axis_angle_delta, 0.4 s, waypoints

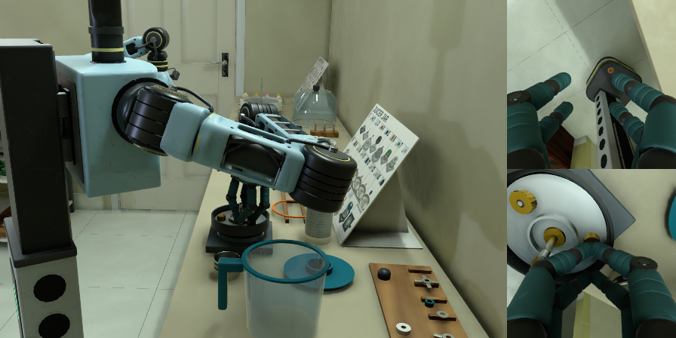R 307 -104 82, -14 -2 -99, 18 -98 0, 0, tips 18 -5 131, 19 6 131, -19 5 130, -19 -6 131. L 289 392 215, 0 0 -100, 47 -88 0, 42, tips 18 29 131, 19 -29 131, -19 -29 131, -19 29 131. Base. Camera -199 -992 521, 48 82 -31, 87 -50 2

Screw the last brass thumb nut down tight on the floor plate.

right position: 0.6 -1.2 0.3; rotation: -0.01 0.01 1.00 43.5; thumb: 0.0 1.1 -0.5; index: 0.0 -1.7 -0.8; middle: 0.0 -1.6 -0.8; ring: 0.0 1.6 -0.8
left position: 0.0 0.0 0.0; gripper: 4.3; thumb: 0.0 0.0 0.0; index: 0.0 0.0 0.0; middle: 0.0 -0.1 0.0
base: 0.0 0.0 0.0
